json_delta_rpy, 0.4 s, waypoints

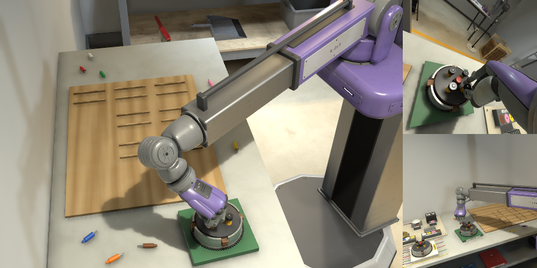R 669 288 946, 0 0 -100, -74 67 0, 0, tips 15 40 120, 26 62 123, 5 44 117, -8 28 65, -16 31 56. Base. Camera 997 916 1847, -32 -67 -67, -90 43 0

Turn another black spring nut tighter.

{"arm": {"position": {"x": -2.3, "y": 1.0, "z": -1.1}, "rotation": {"roll": 0.0, "pitch": 0.1, "yaw": -4.9}, "thumb": {"thumb_x": 7.6, "thumb_y": 40.2, "thumb_z": -27.3}, "index": {"index_x": -8.4, "index_y": -35.1, "index_z": -17.0}, "middle": {"middle_x": 0.2, "middle_y": 2.0, "middle_z": 1.8}, "ring": {"ring_x": -0.1, "ring_y": 0.6, "ring_z": -1.4}, "little": {"little_x": 0.6, "little_y": -0.8, "little_z": 1.0}}, "base": {"forward": -0.1, "left": 0.0, "turn_left": 0.0}}
